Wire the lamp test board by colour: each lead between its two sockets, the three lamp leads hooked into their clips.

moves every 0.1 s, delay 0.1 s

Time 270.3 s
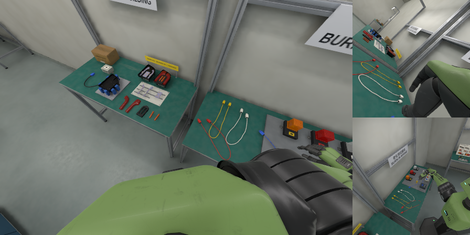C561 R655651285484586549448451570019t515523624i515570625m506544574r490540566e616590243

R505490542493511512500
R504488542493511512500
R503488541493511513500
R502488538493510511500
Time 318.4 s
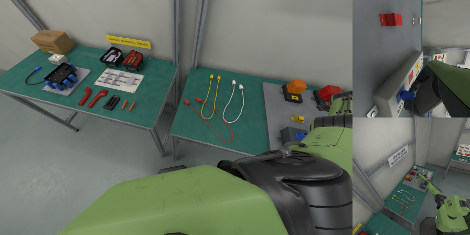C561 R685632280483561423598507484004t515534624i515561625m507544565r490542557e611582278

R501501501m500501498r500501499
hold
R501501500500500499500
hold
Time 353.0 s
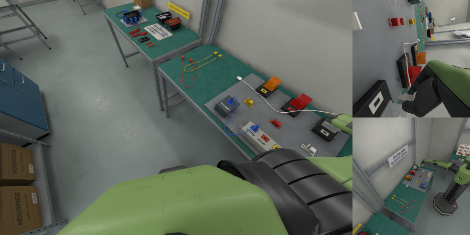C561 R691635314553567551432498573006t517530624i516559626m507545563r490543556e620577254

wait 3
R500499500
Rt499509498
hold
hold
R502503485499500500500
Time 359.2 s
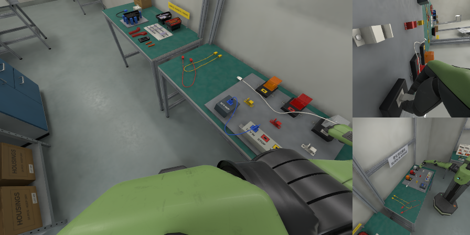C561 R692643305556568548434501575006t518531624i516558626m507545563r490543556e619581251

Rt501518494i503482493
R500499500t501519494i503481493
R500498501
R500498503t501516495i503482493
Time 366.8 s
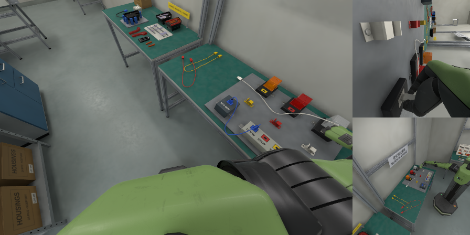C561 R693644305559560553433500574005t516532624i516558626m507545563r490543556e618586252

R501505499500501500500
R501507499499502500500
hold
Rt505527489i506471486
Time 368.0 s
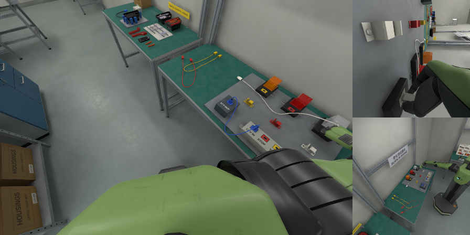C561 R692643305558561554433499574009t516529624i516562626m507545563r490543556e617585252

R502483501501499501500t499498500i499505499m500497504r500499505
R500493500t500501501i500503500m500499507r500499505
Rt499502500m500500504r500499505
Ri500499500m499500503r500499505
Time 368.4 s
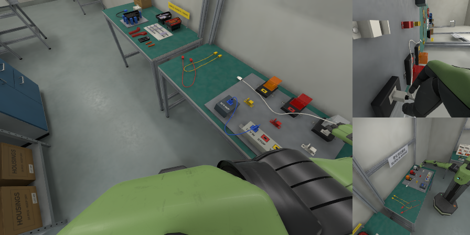C561 R693639305557561555432498573012t515528624i515567626m507543568r490541561e618583253

Rt499505500i500495500m499500506r500499505
Ri500494500
R500500500t500504500i500494500
Rt501505500i501494500
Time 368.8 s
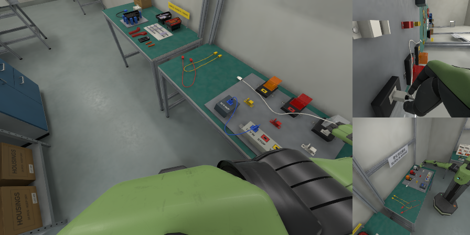C561 R693639305557561555432498573005t515532624i515561626m506543574r490540566e618583253

Rt500503500i500497500
Rt501507498i502492497m500501499
R500501500t500502500i500499500m500501500
R500504500499501499500t500507498i501492498m500500499r500500499
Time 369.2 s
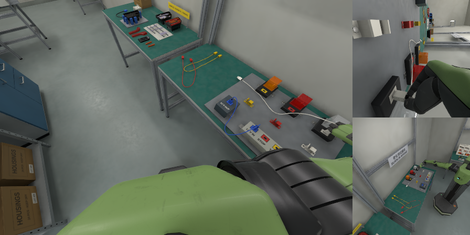C561 R693639305557561555432498573000t515537624i517555624m506544574r490540566e618583253

R500508500t501513495i502486495m500500497r500500497
R500509499499502499500t502515494i503483493
R501511499t502513495i503486494m500500497r500500497
R501511498t502510497i502487495m500500497r500500497
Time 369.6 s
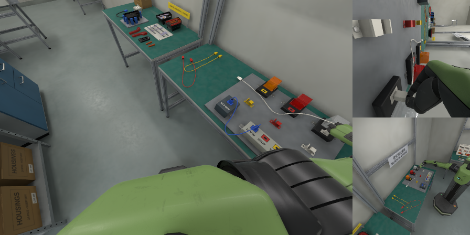C561 R694640306559560554433500574000t514540623i516554625m506544571r490540563e619584253

R501510498499501500500t502508498i502489496m500500497
Rt502507498i502491497m500500497r500500497
Rt502504499i502492498m500500497r500501497
Rt501503499i501493498
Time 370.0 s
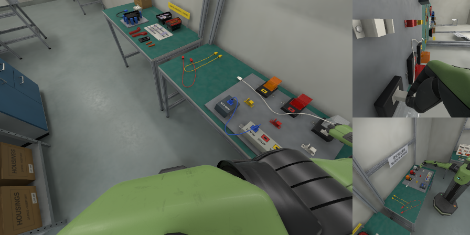C561 R694641306559560554433500574000t514540623i516555625m506544567r490541559e619584252

R501504500500500501500t501498500i500498499m500500501r500500501
R500500500500499502500t501490501i499508500m500501503r500499505
R497496497500497503500t501485501i499515500m500501505r500499506
R494490493501495504500t501485501i499516500r500500506
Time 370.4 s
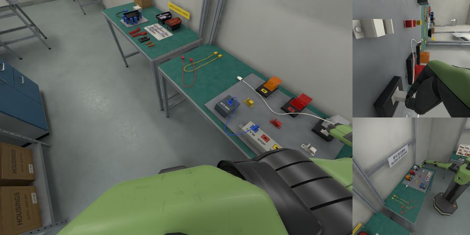C561 R692640305557561555432498573005t515532624i516560625m506545569r490540562e618584252

R490482486502493504500i499512500
R486476482503491506500t500497500i499504500m500500502r500500502
R482474484502489508500
R480473490500487509500i500499500
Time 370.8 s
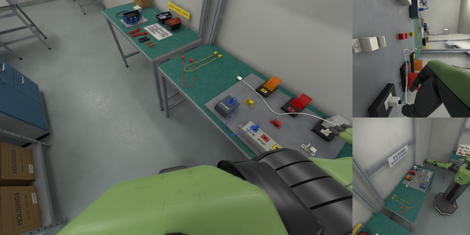C561 R687632299544564563424489564019t515524624i515571625m506545572r490540566e618582253

R484471491494488508500m500499501
R490472490490491506500
R495481493491495503500m500499501
R498492497
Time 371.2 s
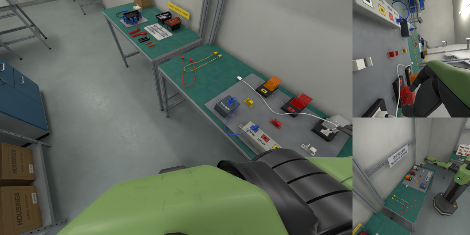C561 R682622296530573561417489555018t515524624i515571625m506544573r490540566e620575253

Rm500500501
hold
R499499502500501501500
R500495507497504505500
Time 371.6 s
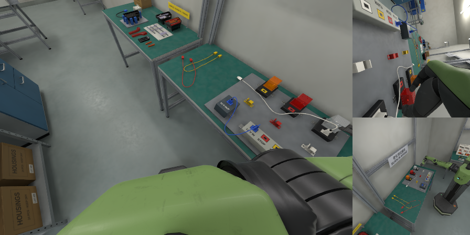C561 R682622296530574560417488555018t515524624i515571625m506544574r490540566e620575253

R501491514494509510500
R501488517493511513500
R500489518492512513500
R500488517492512513500
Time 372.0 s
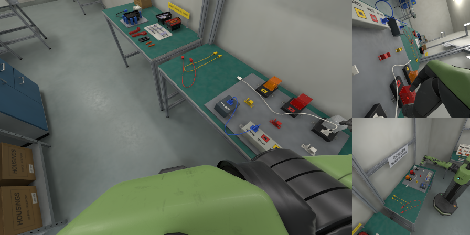C561 R682618301524584549428482567018t515524624i515571625m506544574r490540566e621571256

R499489517492512513500
R498491517493512513500
R497493517493513513500
R496495515493513513500
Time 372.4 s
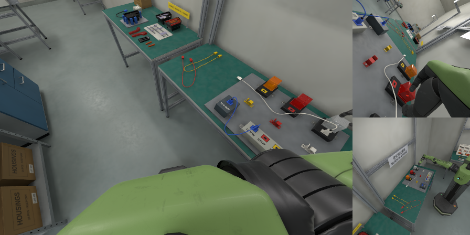C561 R681615308515592536445478580018t515524624i515571625m506544574r490540566e621566259

R495496515493513513500
R495498514493513513500
R495499514494513512500
R494500513494513512500
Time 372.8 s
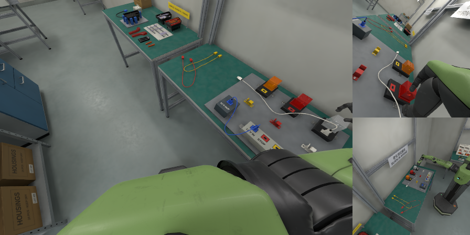C561 R679614313503597525465478591018t515524624i515571625m506544574r490540566e621563261

R493501513494513513500
R492502513494513513500
R492503512494513512500
R492505511494513512500
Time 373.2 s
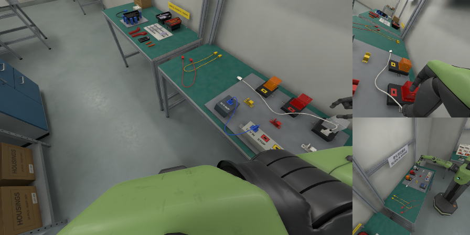C561 R675615318489598517486482597018t515524624i515571625m506544574r490540566e621561262

R492506510494513513500
R492508508494514513500
R492508507495513512500
R495505505497508507500
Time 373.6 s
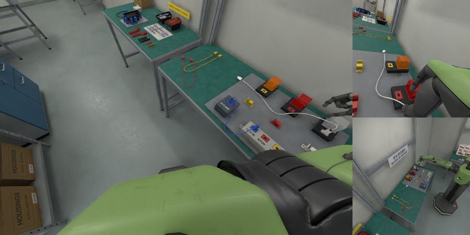C561 R671618322474596512507490599018t515524624i515571625m506544574r490540566e621560263

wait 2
R499500499500500500500
hold
R500499500
R500495500e500494500
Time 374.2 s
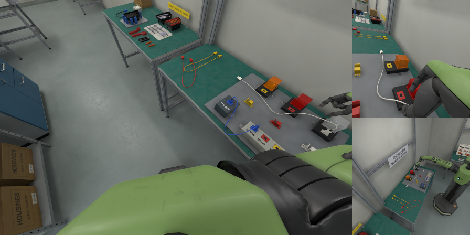C561 R671619322472595512510491599018t515524624i515571625m506544574r490540566e621560263

R500488500e500488500
R499484500e500483499
R499487500e500486500
R499493500e500493500
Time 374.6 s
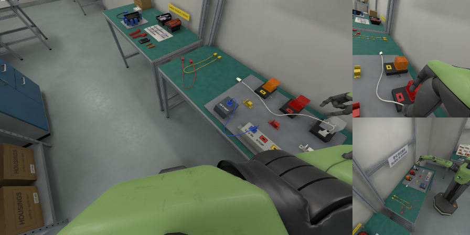C561 R671619322473595512510491599018t515524624i515571625m506544574r490540566e621560263

hold
hold
R500500500 B501500501
B509500506
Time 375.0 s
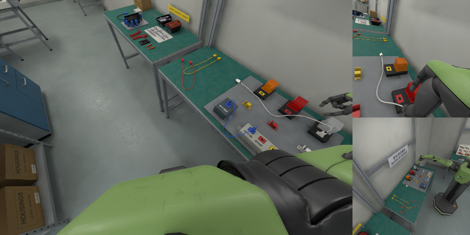C561 R671619322472595512510491599018t515524624i515571625m506544574r490540566e621560263

B524500516
B540501527
R498501507 B552502536
B559502540
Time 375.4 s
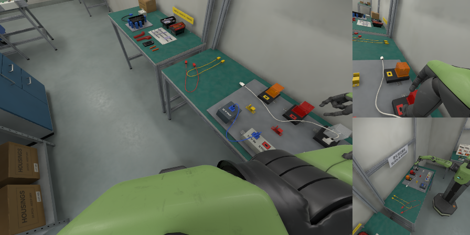C561 R670619323472595512510490599018t515524624i515571625m506544574r490540566e619560269

B561502540
R499499498 B558502538
B549502534
B537501525
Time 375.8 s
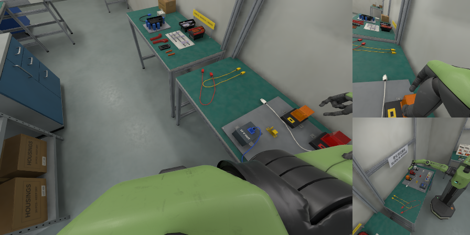C561 R670619322472595511510491599018t515524624i515571625m506544574r490540566e620560266

B522501514
R501498494
hold
R501499496
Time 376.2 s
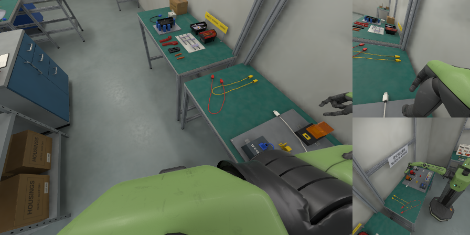C561 R671619322473596511510491599018t515524624i515571625m506544574r490540566e621560262

hold
hold
hold
hold
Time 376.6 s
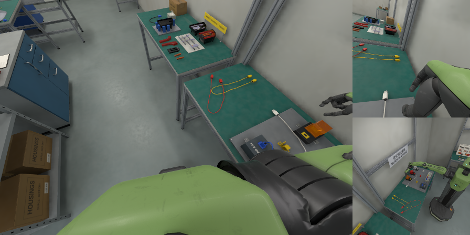C561 R671619322473595512510491599018t515524624i515571625m506544574r490540566e621560263

hold
R497505502498505504500
R494511505497510509500
R493514506496513511500
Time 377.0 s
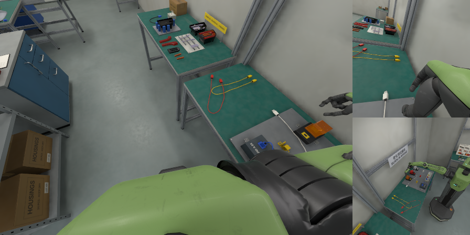C561 R670620323470595511515493599018t515524624i515571625m506544574r490540566e621560263

R493514505496514511500
R493514504496514511500
R493515504496514511500
R492516505497513510500
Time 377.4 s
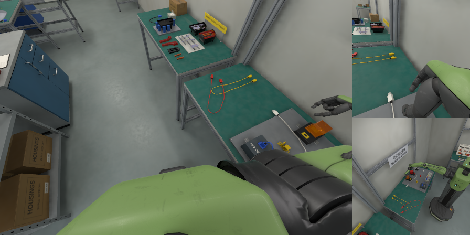C561 R666626325457589513534502594018t515524624i515571625m506544574r490540566e621561262

R492517504497513510500
R492517504497514510500
R492518503497514510500
R492520503497514510500
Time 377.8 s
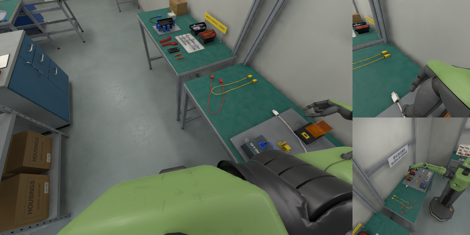C561 R663633327448583519551513585018t515524624i515571625m506544574r490540566e621563260

R492522502498515509500
R492525501498516508500
R491526499499516507500
R493527497499515505500
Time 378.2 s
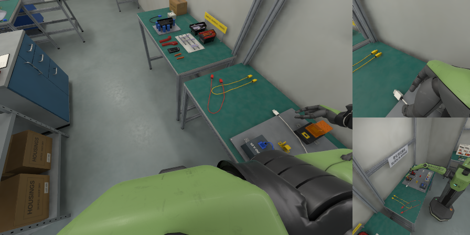C561 R659642328442577528565523572018t515524624i515571625m506544574r490540566e622566257

R495525497499514503500
R497520498499511501500
R498516499500508500500
R499508499500504499500
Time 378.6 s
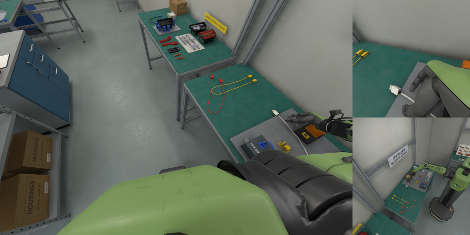C561 R657652327445575538576526559018t515524624i515571625m506544574r490540566e622569253

R499503500
hold
R500500500500500500500
R499500502500501500500
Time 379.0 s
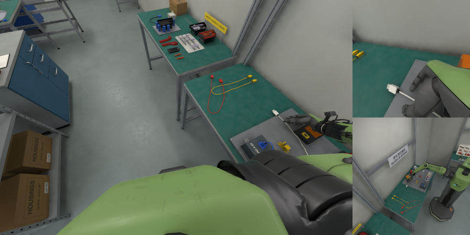C561 R657653327446575539578526558018t515524624i515571625m506544574r490540566e622569253

R495502512501504497500
R489504524501508494500
R486505527501510492500
R487504523501510491500
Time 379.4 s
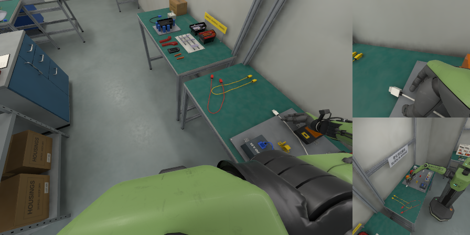C561 R655654334453577543583521552018t515524624i515571625m506544574r490540566e622567255

R497502515502511490500
R506500509504511489500
R506505505506508490500
R499512504507505492500
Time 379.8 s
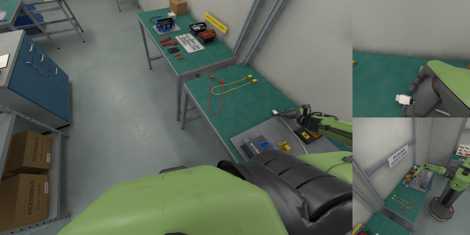C561 R655655340472581552592507539018t515524624i515571625m506544574r490540566e622570253

R496514505507502495500
R497510507505500497500
R499505505503499499500
R499502502
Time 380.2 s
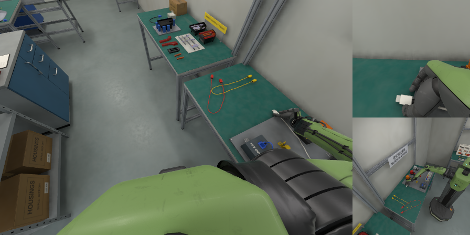C561 R654660342478578559593498538018t515524624i515571625m506544574r490540566e619582249

hold
hold
hold
hold
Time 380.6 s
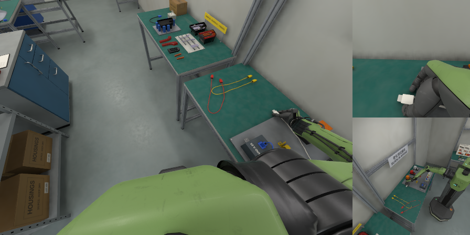C561 R654660342478577560593498538018t515524624i515571625m506544574r490540566e619583249

R500501500
hold
Rt499499500
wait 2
R501502501501500499500t499503500i500496500
Rt499504500
R501502501i500496500
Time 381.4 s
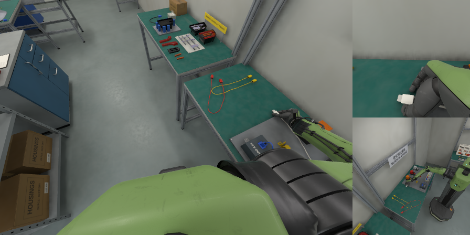C561 R655660342478577560592497538016t516525624i515568625m506544574r490540566e619584249

Rt499504500i500496500
R502502501t498504500i500496500
Rt498504500i500496500
Rt498505500i500496500
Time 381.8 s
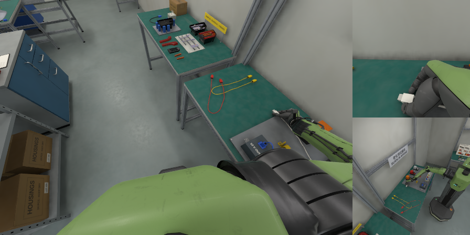C561 R655660343478577560592497538012t517527625i515564625m506544574r490540566e618584249

Rt498506499i500496500
Ri501496500
Rt498506499i501495500
R501501500t498504499i501497499
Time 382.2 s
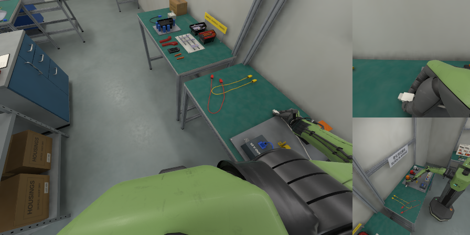C561 R655660343478577560592497538007t518530625i516561626m506544574r490540566e618584249

Rt498512497i501490497m500500498r500500498
R501499501t499519494i502483493m500500497r500500497
R501497501t500521493i503481493
R501493501499500500500t500517495i503484494m500500497r500500497
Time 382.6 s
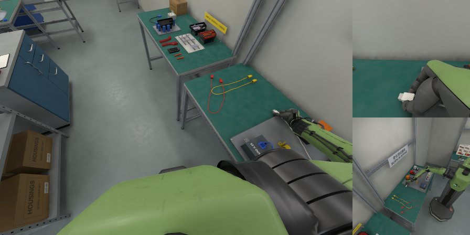C561 R655660343478577560592497538005t516532624i516559625m506544572r490540564e618584249

R500489501498500501500t500511497i502489497m500500497r500500497
R499490501t499508498i501491498m500500497
R499494501m500500497r500500497
Rm500500497
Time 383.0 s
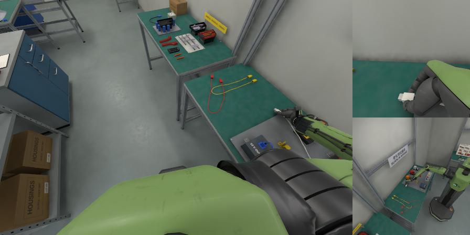C561 R655657343477578559593498538005t516532624i516560626m506544568r490540560e620578250

Ri501490497m500500497r500501497
hold
R499498500499501499500t501509498m500500497r500501498
R500494500498503498500
R500489503497505497500
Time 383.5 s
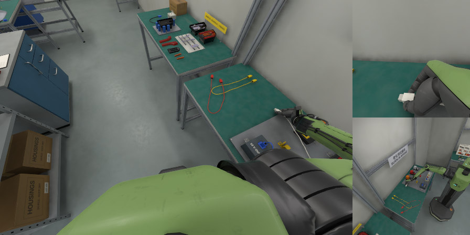C561 R655656343478578558593498537006t516531624i515560626m507544565r490541557e620576251

R500484506497506494500m500501499r500501499
R501480509498508491500
R503476510501511488500
R506472510503512487500
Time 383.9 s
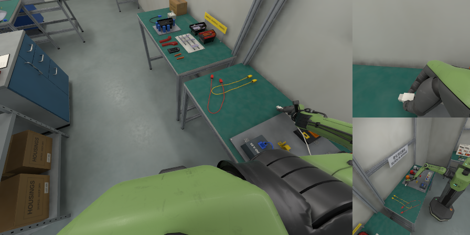C561 R656650346492582557596490528006t516531625i515560626m507545563r490542556e622566257

R510469508504512486500
R514467507504511485500
R517465505505511484500
R518464502505512485500
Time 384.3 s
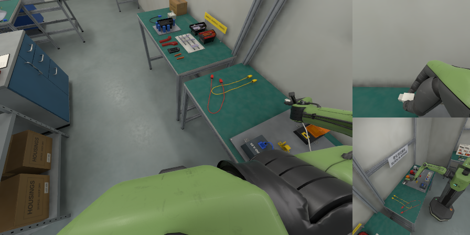C561 R660639349515578561595472513006t516531625i515560626m507545563r490543556e621560262

R518463500505512485500
R517463497505512486500t501511497i502489496r500501500
R517461496505512485500t501513496i502487495
R516462493505513485500t501515495i503485494
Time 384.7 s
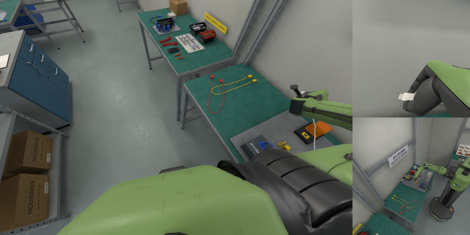C561 R670622349543566561586450492006t516531625i516560626m507545563r490543556e621558265

R515462492505513485500t500509497i501491497m500500499
R515462490505513485500t501510497i502489496
R514461489504513485500t501512497i502487496
R513460488504512485500t501511497i502489496
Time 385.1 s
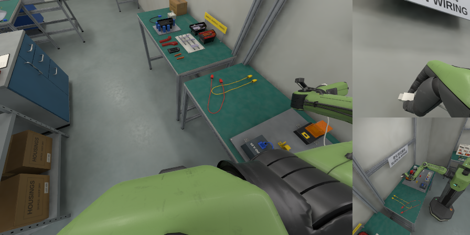C561 R677605345566551555571435474006t516531624i516560625m507545563r490543556e620555267

R512460487505512485500t501513497i502488496
R512461485505512485500t501511497i502489496
R511461484505512485500t500509497i501491497
R510462483505512485500
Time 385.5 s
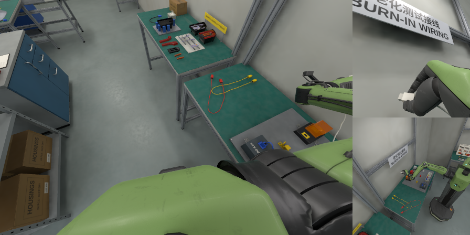C561 R683589340584531545551424459006t516532625i516560626m507545562r490543556e619552270

R508462483505511485500
R507463482505511485500t500509498
R506463482506511484500
R506464481506512484500
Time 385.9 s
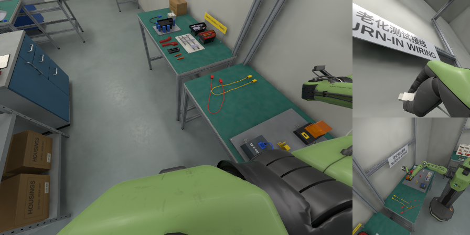C561 R687573332594510532527419447006t516531624i516560625m507545562r490543556e618549273

R505464481505512484500
R503470484504510487500t501510497i502490497
R501483491i502491497
R499495496501501498500
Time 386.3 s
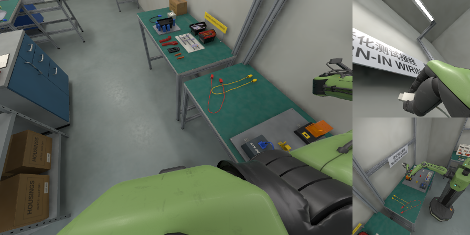C561 R689559325598489518502420439006t516531624i516560625m507545562r490543556e617548275

Rt501509498i501491497
hold
hold
hold
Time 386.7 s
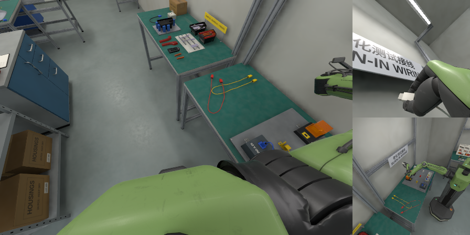C561 R688558325598488518502421439006t516531624i516560625m507545562r490543556e617548275

hold
hold
hold
hold
